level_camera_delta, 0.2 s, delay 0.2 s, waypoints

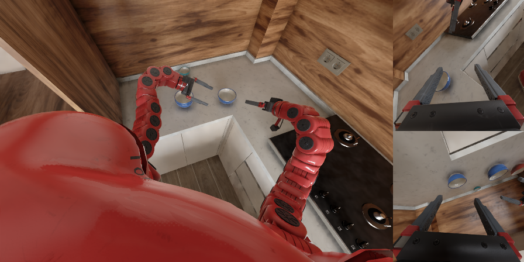R 296 528 473, -32 59 74, -93 -36 -10, 80. L 61 527 524, 88 46 -8, -29 40 -87, 80. Camera 746, 0 86 51, 100 0 0

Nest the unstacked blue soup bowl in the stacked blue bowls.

R500545500 L500545500500500500500
